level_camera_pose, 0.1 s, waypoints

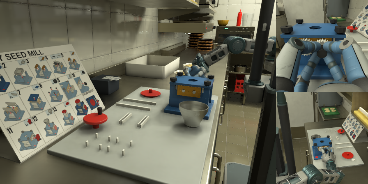R 243 244 951, -41 0 -91, -65 71 29, 14, tips 0 -16 156, 16 0 156, 0 16 156, -16 0 156. Base. Camera 1199, 0 30 95, 100 -1 0
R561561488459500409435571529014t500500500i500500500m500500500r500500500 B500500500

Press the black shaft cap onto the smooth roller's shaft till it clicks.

R561561488459500409435571529000t500507496i487499493m500487493r513499493
